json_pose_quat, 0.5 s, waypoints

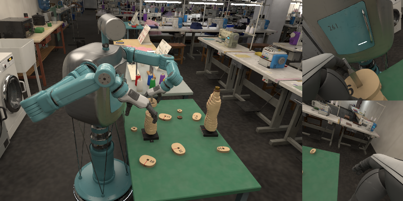R 418 -401 423, 0 31 -95, 100 0 0, 96, tips 15 -11 123, 21 103 125, 4 104 125. L 345 35 259, -15 28 -95, 89 45 -1, 61, tips 15 -11 125, 21 -87 125, 4 -86 125. Base. Camera 641 -1090 866, -23 86 -46, 96 28 4
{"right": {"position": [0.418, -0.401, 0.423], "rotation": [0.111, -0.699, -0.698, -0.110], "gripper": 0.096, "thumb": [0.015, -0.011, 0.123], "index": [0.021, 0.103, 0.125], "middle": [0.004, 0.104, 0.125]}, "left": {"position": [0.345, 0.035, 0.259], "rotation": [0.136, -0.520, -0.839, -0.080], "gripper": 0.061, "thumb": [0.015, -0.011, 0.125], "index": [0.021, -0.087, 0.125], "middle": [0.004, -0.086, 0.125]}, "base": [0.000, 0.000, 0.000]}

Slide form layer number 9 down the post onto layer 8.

{"right": {"thumb": [0.015, -0.012, 0.124], "index": [0.021, 0.105, 0.125], "middle": [0.004, 0.105, 0.125]}, "left": {"position": [0.346, 0.036, 0.197], "rotation": [0.134, -0.520, -0.840, -0.080], "gripper": 0.046, "thumb": [0.016, -0.045, 0.118], "index": [0.019, -0.064, 0.123], "middle": [0.004, -0.073, 0.123]}}
